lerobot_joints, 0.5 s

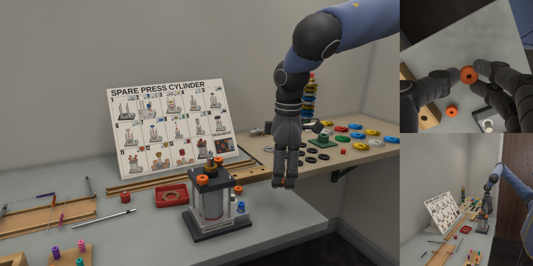R joints 136 34 -109 134 -69 32 42, 516 -106 875, 0 0 -100, -84 54 0, 12, tips 0 -18 176, 15 17 177, -15 16 178. Torso joints 385. Base. Camera 56 308 1234, 86 -36 -36, -39 -92 -2
{"j1.pos": 135.8, "j2.pos": 34.1, "j3.pos": -109.1, "j4.pos": 134.0, "j5.pos": -69.3, "j6.pos": 32.0, "j7.pos": 41.9, "grip.pos": 8, "thumb_x.pos": 0.0, "thumb_y.pos": -18.4, "thumb_z.pos": 175.6, "index_x.pos": 15.2, "index_y.pos": 17.2, "index_z.pos": 177.4, "middle_x.pos": -15.2, "middle_y.pos": 15.6, "middle_z.pos": 177.9, "t1.pos": 385.0, "forward.pos": 0.0, "left.pos": 0.0, "turn_left.pos": 0.0}

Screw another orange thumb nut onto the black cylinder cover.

{"j1.pos": 143.8, "j2.pos": 26.1, "j3.pos": -107.1, "j4.pos": 123.4, "j5.pos": -69.3, "j6.pos": 44.2, "j7.pos": 40.6, "grip.pos": 0, "thumb_x.pos": 0.0, "thumb_y.pos": -5.4, "thumb_z.pos": 170.6, "index_x.pos": 15.2, "index_y.pos": 7.0, "index_z.pos": 173.2, "middle_x.pos": -15.2, "middle_y.pos": 4.5, "middle_z.pos": 172.8, "t1.pos": 385.3, "forward.pos": 0.0, "left.pos": 0.0, "turn_left.pos": 0.0}
